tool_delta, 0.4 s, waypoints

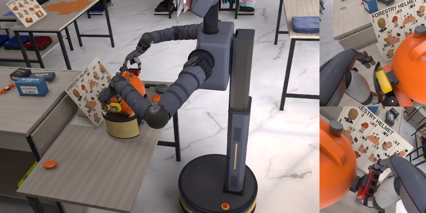R -240 889 1640, -2 100 -7, -97 0 25, 55, tips 15 10 125, 24 80 125, 6 80 125, -10 43 56, -22 42 50. L -327 888 1320, 11 93 35, 96 0 -28, 68, tips 15 -5 124, 24 -88 125, 6 -88 125, -10 -40 66, -21 -39 59. Base. Camera 1163, -5 58 81, 100 9 0

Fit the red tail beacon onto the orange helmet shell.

R499500500500501500486t503548485i498475495m499476493r500500500l500500500 L501502542500500497501t500500500i500500500m500500500r500499500l500500500 B500500500
